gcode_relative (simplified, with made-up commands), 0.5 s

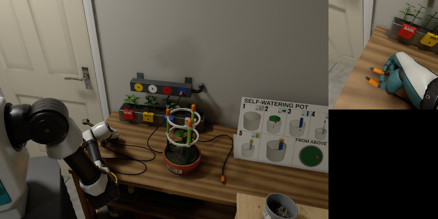R 444 -337 -2, 23 25 -94, 73 -69 0, 2, tips 17 33 106, 18 57 108, 6 44 74, -10 40 66, -21 39 59. Base. Camera -561 -291 823, 79 -30 -54, -36 -93 0

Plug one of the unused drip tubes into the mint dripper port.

G91 G1 X0.3 Y0.0 Z-0.2 A0.0 B0.0 C0.0 S0.5
M100 (thumb) 0.5 6.3 -2.3
M100 (index) 0.8 -6.9 -2.9
M100 (middle) 0.1 -0.1 -2.4
M100 (ring) 0.1 -0.2 -2.9
M100 (little) 0.5 0.0 -2.8
